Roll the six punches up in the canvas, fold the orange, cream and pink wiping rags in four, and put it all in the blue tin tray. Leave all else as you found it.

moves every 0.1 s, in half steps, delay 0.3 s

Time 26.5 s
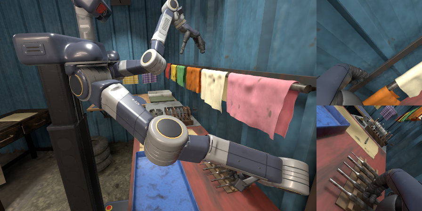C516 R572609364508596528479474594019t515530624i524564626m506564625r490540566l479539559e505543330 L549489464500600500401500487096t515512623i521394624m504394625r487393622l472396602e496500430

R497504504500500500500
Rt501499501
hold
hold
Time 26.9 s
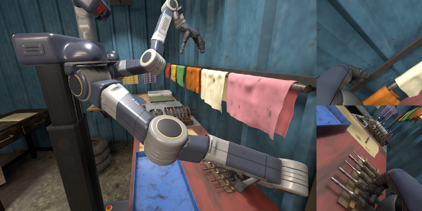C516 R572609363508596528479474594018t515531624i524564626m506564625r490540566l479539559e506543330 L548489463500600500401500488096t515512623i521394624m504394625r487393622l472396602e496500430

Rt500498501
hold
Rt500503501i500495500m500496500
Rt500505500i500494500m500495500
Rt500506500i500494500m500495500
Rt500506500i500494500m500495500
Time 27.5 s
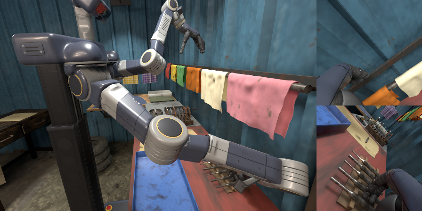C516 R572609363508596528479474594018t515531624i524564626m506564625r490540566l479539559e506543330 L548489464500600500401500488096t515512623i521394624m504394625r487393622l472396602e496500430

Rt500500499i500498500m500495500
Rt501504498i499496498m500498498
Rt501511496i498494497m500496497r500501498l500501498
Rt502518494i498492497m499494496r500500497l501500497
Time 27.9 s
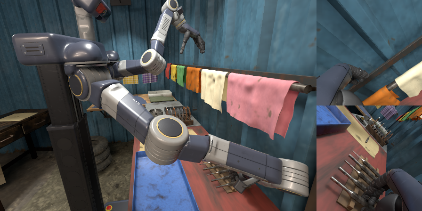C516 R572609363508596528478474594007t515536625i524558626m506559626r490540566l479539559e506543330 L548489464500600500401500488096t515512623i521394624m504394625r487393622l472396602e496500430

Rt502518494m499493497r500500497l501500497
Rr500500497l501500497
Ri498491497r500500497
Rr500500497l500500498
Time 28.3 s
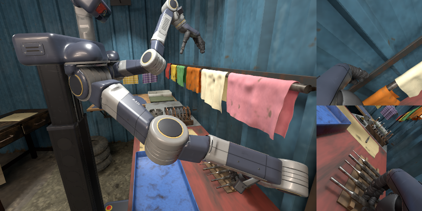C516 R572609363508596528479474594005t514537624i524557625m506558625r490540564l479539557e506543331 L548489464500600500401500487096t515512623i521394624m504394625r487393622l472396602e496500430

Rr500500497l500500498
R495500503
R493492503r500501498l500501498
R491480502
R484464509500504500500
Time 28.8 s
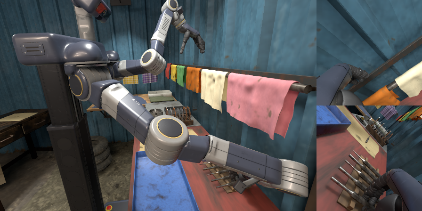C516 R572609364508596528478474594005t514537624i523557626m506558625r490540560l479539554e506544331 L548489464500600500401500487096t515512623i521394624m504394625r487393622l472396602e496500430

R470456518498510498500t502510497i499494498m500495498r499501498l500501499
R456464536498516498500t502511497e437508438
R452474554500524498500t503514495i499493497m500493497l500501499e433514448
R450482565500528500500t503516494i499492497r500502499e434520462
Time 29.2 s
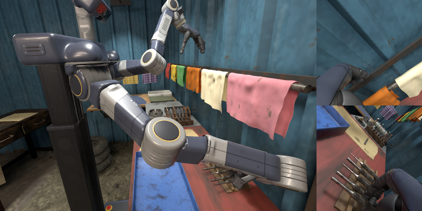C516 R571606364508596528480474594005t514537624i523557626m506558625r491541558l479540552e502544326 L549489464500600500401500487096t515512623i521394624m504394625r487393622l472396602e496500430

R449486569500530498500e438522471
R453486570500530498500e448514477
R455488569500530498500e461506482
R460492567498530500500
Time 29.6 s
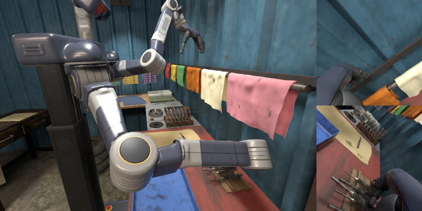C516 R561600374513596525495476597005t515537624i523557625m506558625r490542556l478542551e487547314 L548489463500600500401500488096t515512623i521394624m504394625r487393622l472396602e496500430

R462496566500530500500
R469496561500532500500
R474498558500532500500
R474498558500530500500
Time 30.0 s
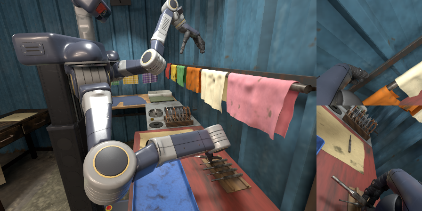C516 R552599389519596520518477596005t515538624i524557626m506558625r490543556l478542551e478548309 L548489464500600500401500487096t515512623i521394624m504394625r487393622l472396602e496500430

R474498558500530500500
R478498557500532500500e494570540
R481498551500532502500
R484498550500532502500
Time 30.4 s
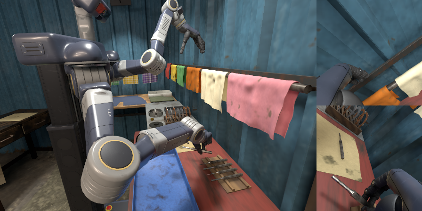C516 R546599403524596514541477588005t515538624i524557626m506558625r490543556l478542551e480548310 L548489464500600500401500487096t515512623i521394624m504394625r487393622l472396602e496500430

R484500550498532500500
R483500552498532500500
R483500552498532502500
R483500552500532502500
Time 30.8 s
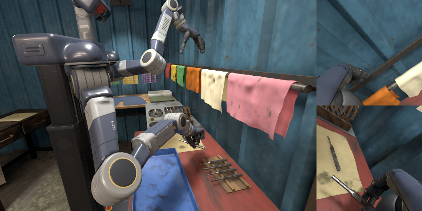C516 R542599413524597509559478578005t515538624i524557626m506558625r490543556l478542551e477562320 L548489464500600500401500487096t515512623i521394624m504394625r487393622l472396602e496500430

R484502550498532500500
R482502549498532500500
R482504549498530502500
R484504550500530502500
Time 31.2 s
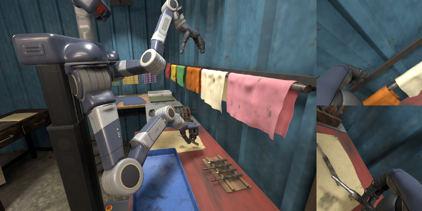C516 R539599424524597502576479561005t515538624i524557626m506558625r490543556l478542551e475576338 L548489464500600500401500487096t515512623i521394624m504394625r487393622l472396602e496500430

R484502550500530502500
R483504552500530502500
R481506553500530502500
R482512549499528504500
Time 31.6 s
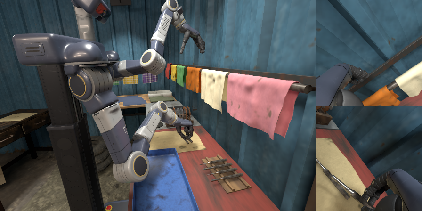C516 R535600436522597495590482539005t515538624i524557626m506558625r490543556l478542551e481580358 L548489464500600500401500487096t515512623i521394624m504394625r487393622l472396602e496500430

R483518545499524506500
R485522532499516504500
R491520516500508502500
R495512505t501515495i498491497
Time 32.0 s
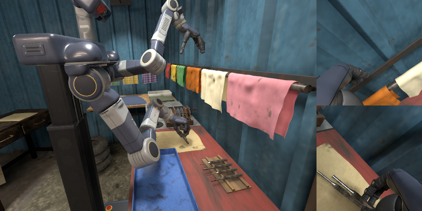C516 R532602445518598490597484520005t515538624i524557626m506558625r490543556l478542551e487577369 L548489464500600500401500487096t515512623i521394624m504394625r487393622l472396602e496500430

R498504502
R498500500500500500500
hold
hold
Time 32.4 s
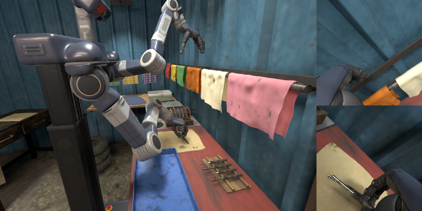C516 R530606450515598488598486512005t515538624i524557626m506558625r490543556l478542551e489576376 L548489464500600500401500487096t515512623i521394624m504394625r487393622l472396602e496500430

R498500502
R498504502500500502500
R500514500499500504500
R500522498499500506500
R498520498499500506500
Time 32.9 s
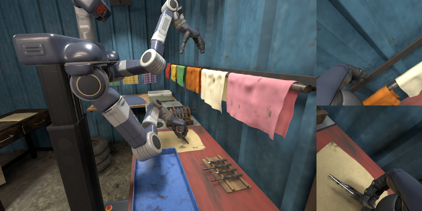C516 R530607450515598488598486512005t514537624i523557626m506558625r490543556l478542551e489576376 L548489464500600500401500487096t515512623i521394624m504394625r487393622l472396602e496500430

R498512500499500504500
hold
hold
Rt503517494m499492497
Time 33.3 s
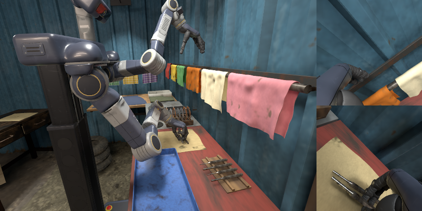C516 R530611450511599487599490512005t514537624i523557626m506558625r490543556l478542551e488577376 L548489464500600500401500487096t515512623i521394624m504394625r487393622l472396602e496500430

Rt502514495i499493497m500494497r500500501l500500501
Rt501504498i500499499m500499499r500497503l501498503
Rt501496500i500504500m500503500r500498505l501497505
R498500500t501494500i500505500m500504500r500498508l500499504
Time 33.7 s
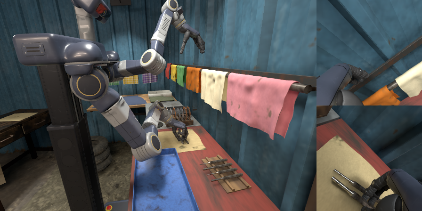C516 R530611450510599487599491512005t514538624i523557626m506558625r490543556l478542551e488577376 L548489464500600500401500487096t515512623i521394624m504394625r487393622l472396602e496500430

Rt501494501i500505500m500504500l500499503e507494497
Rt500495501i500503500m500502500
Rt500496501i500501500r500500502l500500502
Rt500496500l501500502
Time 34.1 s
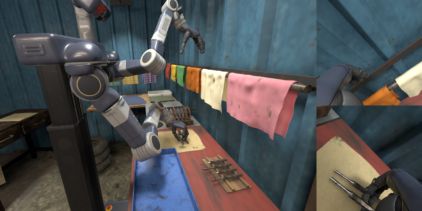C516 R530611450511599487599491512013t515533624i524562625m506562625r490540564l478539556e489576376 L548489464500600500401500487096t515512623i521394624m504394625r487393622l472396602e496500430

Ri500499500
Rt500496501l501500502
Rl500500501
hold
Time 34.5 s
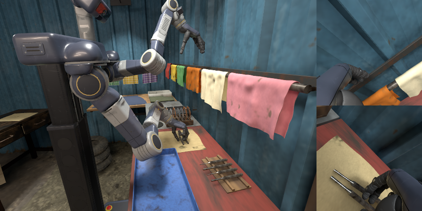C516 R530611450511599487599491512016t515532624i524563625m506563625r490540566l479539558e489576376 L548489464500600500401500488096t515512623i521394624m504394625r487393622l472396602e496500430

R498500500
R498496500
R498488500
R498472498500498500500t500499500
R501458494500496498500t500501500i500501500
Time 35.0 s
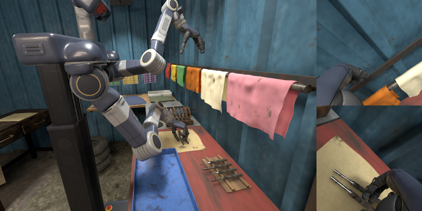C516 R530611450510599487599491512017t515530625i524562625m506563625r490540566l479539559e489576376 L548489464500600500401500487096t515512623i521394624m504394625r487393622l472396602e496500430

R503460486501488496500
R507470477499480496500m500501500
R507480475499480494500
R505484476499482494500
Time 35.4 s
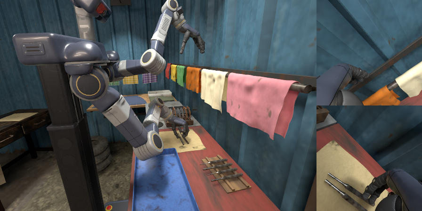C516 R531605449512599487598490515018t515529625i524563625m506563625r490540566l479539559e490575376 L548489464500600500401500487096t515512623i521394624m504394625r487393622l472396602e496500430

R504488482499486496500
R502494488500490498500
hold
R498498500500498500500
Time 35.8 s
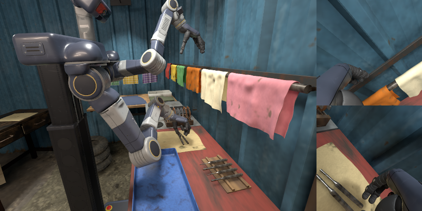C516 R533600444517598489595487529018t515530625i524563625m506564625r490540566l479539559e488577368 L548489464500600500401500488096t515512623i521394624m504394625r487393622l472396602e496500430

hold
R498498500
hold
R499498496500498500500
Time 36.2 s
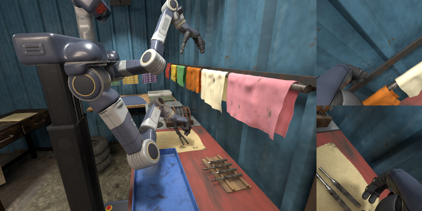C516 R533600443518598490594486532018t515530625i524563625m506564625r490540566l479539559e486578365 L548489464500600500401500487096t515512623i521394624m504394625r487393622l472396602e496500430

R500498492500496498500
R504498482500490498500e489504473
R506498473500482498500e480508459
R509496465503476496500e465512450
R510496459503472496500
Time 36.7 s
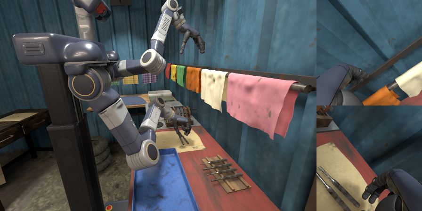C516 R533600442519598490593486535018t515530625i524563625m506564625r490540566l479539559e485578362 L548489464500600500401500487096t515512623i521394624m504394625r487393622l472396602e496500430

R511496457503472496500
R511496457503472496500
R511496457501472496500
R513496456501472496500e486482440
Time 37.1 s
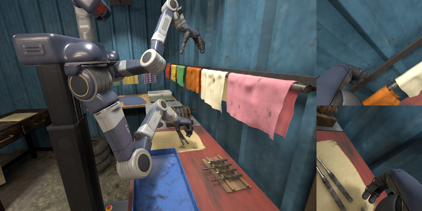C516 R536599435522597495586483549018t515530625i524563625m506564625r490540566l479539559e478580354 L548489464500600500401500488096t515512623i521394624m504394625r487393622l472396602e496500430

R513498456503472496500
R513498456503470496500
R513498456502470498500
R515498454502472498500
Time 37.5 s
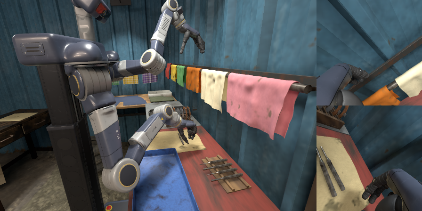C516 R539599425525597502571480568018t515530625i524563625m506564625r490540566l479539559e471578339 L548489464500600500401500487096t515512623i521394624m504394625r487393622l472396602e496500430

R515498454502472498500
R515500456502470498500
R515500454502470498500
R517498455502470498500
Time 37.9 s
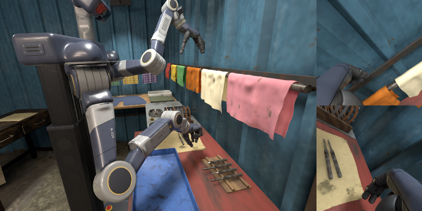C516 R542598416526596509556477580019t515530625i524563625m506564625r490540566l479539559e472570327 L548489464500600500401500488096t515512623i521394624m504394625r487393622l472396602e496500430

R520498451502472498500
R522498451500472498500
R524500450500470500500
R527500448502470500500e513500507
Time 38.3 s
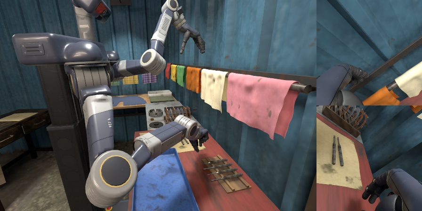C516 R546598406525596516536475590019t515530625i524563625m506564625r490540566l479539559e477554313 L548489463500600500401500488096t515512623i521394624m504394625r487393622l472396602e496500430

R529502449502470502500
R533504446500470502500
R536508444500470502500
R538510444500470502500
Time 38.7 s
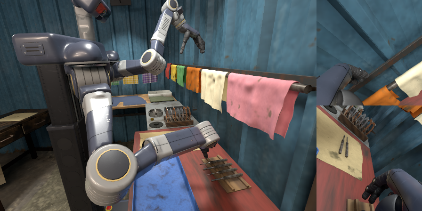C516 R553599392521595523514474596019t515530625i524563625m506564625r490540566l479539559e480550312 L548489464500600500401500487096t515512623i521394624m504394625r487393622l472396602e496500430

R540512443500470502500
R544516444497472504500e574468539
R539524457498478502500
R533534476500486502500
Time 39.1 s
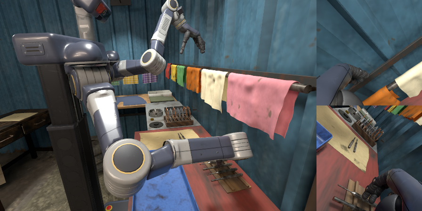C516 R560600381514595527495474596019t515530625i524563625m506564625r490540566l479539559e487549316 L548489463500600500401500487096t515512623i521394624m504394625r487393622l472396602e496500430

R520536490
R509528498
R500516500
hold
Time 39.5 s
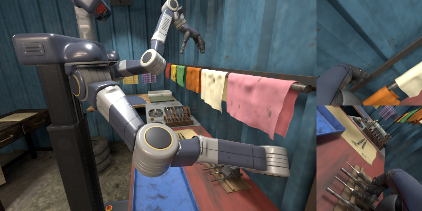C516 R569606372508595529479473594019t515530625i524563625m506564625r490540566l479539559e501545325 L549489463500600500401500487096t515512623i521394624m504394625r487393622l472396602e496500430

R496506501498500500500t500499500
Rt500498500
Rt500501500i500498500m500499500
Rt500504500i500495500m500495500
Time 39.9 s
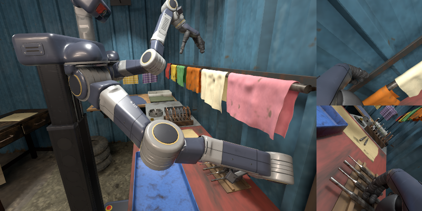C516 R570609371508595529479473594017t515532624i524563625m506564625r490540566l479539559e503546329 L548489463500600500401500487096t515512623i521394624m504394625r487393622l472396602e496500430

Rt500503500i500495500
Rt500503500i500494500m500495500
Rt501503500i500494500m500495500
Rt501501500i500498500m500499500
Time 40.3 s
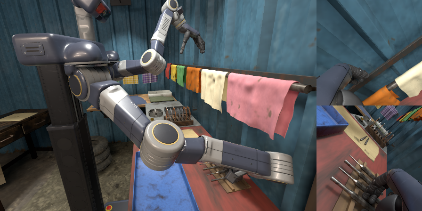C516 R570609371508596528478474594013t515533624i524561626m506562625r490540566l479539559e503546329 L548489464500600500401500488096t515512623i521394624m504394625r487393622l472396602e496500430

Rt502507498i499496498m500497498r500500499l500500499
Rt502514495i498494497m499495497r500500497l501500497
Rt502516494i498493496m499493496
Rt502516495i498492497m499492497r500500497l501501497
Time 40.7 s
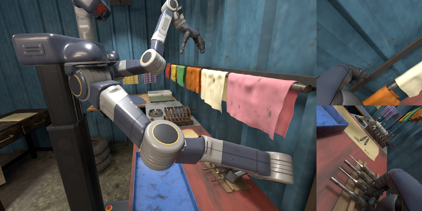C516 R570609371508596528478474594008t514535624i524557626m506558626r490540566l479539559e503546329 L548489464500600500401500487096t515512623i521394624m504394625r487393622l472396602e496500430

Rr500500497l501501497
Rt502514495m500492497
Ri499491497r500500497l500500498
hold
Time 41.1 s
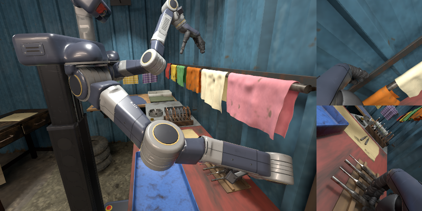C516 R570610371508596528478474594005t514537623i523557625m506558625r490540562l479539556e503546329 L548489463500600500401500487096t515512623i521394624m504394625r487393622l472396602e496500430

R498494502r500501497l500500498
R496484501
R486468507500504500500t502511496i498494498m500494497l500501498
R473456515500508498500t502510497i499495498r499501498
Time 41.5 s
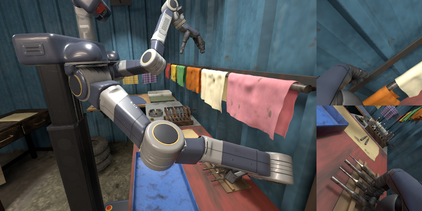C516 R570610371508596528478474594005t514537624i524557625m506558625r490540559l479540553e503546329 L548489464500600500401500487096t515512623i521394624m504394625r487393622l472396602e496500430

R459460530498516498500e447504448
R449468551498524498500t502512496i499493498r500501499l500501499e439510451
R446476565500528498500t502515495m499493497r500502499e439516461
R450482567500530498500t502516494i498492497
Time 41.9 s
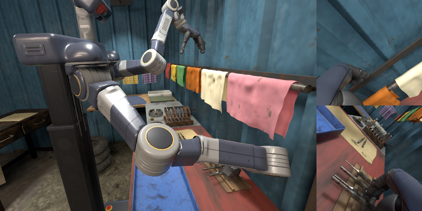C516 R568604373509596528481474595005t515537624i524557625m506558625r490541557l479541552e498546323 L549489464500600500401500487096t515512623i521394624m504394625r487393622l472396602e496500430

R454486566500532500500
R459488563500532500500
R463490562500530500500t502515495e485492485
R468494559498530500500e500480488
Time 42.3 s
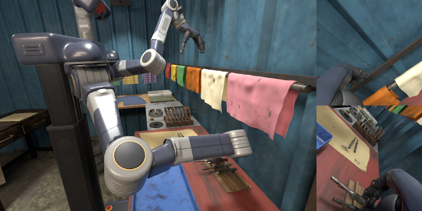C516 R556599387516596523503476597005t515537624i524556625m506558625r490543556l478542551e482549313 L548489464500600500401500488096t515512623i521394624m504394625r487393622l472396602e496500430

R472498556498530500500e514476493
R477498554500530500500
R479498551500530502500
R482498549500530502500
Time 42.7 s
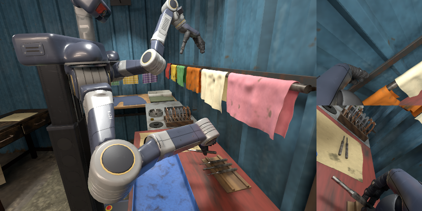C516 R549598399521596518526477594005t515537624i524556625m506558625r490543556l478542551e482546310 L548489464500600500401500487096t515512623i521394624m504394625r487393622l472396602e496500430

R482500547500532502500
R487498546500532500500
R489498545500532500500
R487500542498532502500
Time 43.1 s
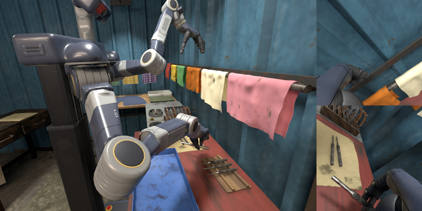C516 R545598410523597512546478586005t515537624i524556625m506558625r490543556l478542551e483553315 L549489464500600500401500487096t515512623i521394624m504394625r487393622l472396602e496500430

R487502542498532502500
R487502544498532502500
R487500544498532502500
R487502544498530502500e515526568
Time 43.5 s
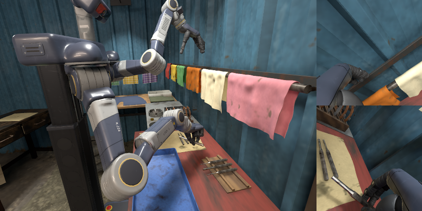C516 R543598420524597506566479573005t515537624i524556625m506558625r490543556l478542551e480569330 L548489464500600500401500487096t515512623i521394624m504394625r487393622l472396602e496500430

R487502542498530502500
R487502542498530502500
R487502544498530502500
R487504544497530504500
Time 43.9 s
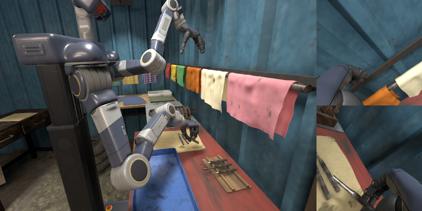C516 R541599428523597500580481558005t515537624i524556625m506558625r490543556l478542551e481575342 L548489464500600500401500487096t515512623i521394624m504394625r487393622l472396602e496500430

R487504546497530504500
R486506550497530505500
R483512552496526507500
R482518549498520510500
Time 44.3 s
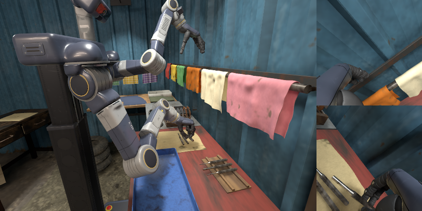C516 R538600437520598493591484538005t515537624i524556625m506558625r490543556l478542551e487577357 L548489464500600500401500487096t515512623i521394624m504394625r487393622l472396602e496500430

R487518536498514508500t501515494
R492516521499508504500
R494512509502502502500
hold
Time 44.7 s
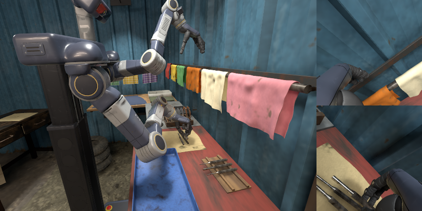C516 R535603449511599487598491518005t515537624i524556625m506558625r490543556l478542551e494573375 L548489464500600500401500487096t515512623i521394624m504394625r487393622l472396602e496500430

hold
R498498500500500500500
hold
R498500500
